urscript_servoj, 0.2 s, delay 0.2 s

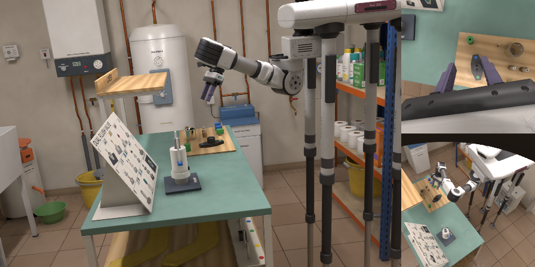R joints -31 115 77 133 87 102 -129, 584 -171 245, 45 22 -87, 44 -90 0, 50. Torso joints 676. Base. Camera 483 1547 572, 8 -96 -28, -99 -5 -10
servoj([-0.5327, 1.9992, 1.3493, 2.3240, 1.5138, 1.7719, -2.2533])
rq_move(140)
set_torso([0.676])
set_base([0.000, 0.000, 0.0000])

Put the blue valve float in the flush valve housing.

servoj([-0.2317, 2.0082, 1.5140, 2.3003, 1.7135, 1.7041, -2.2164])
set_base([0.000, 0.000, 0.0001])
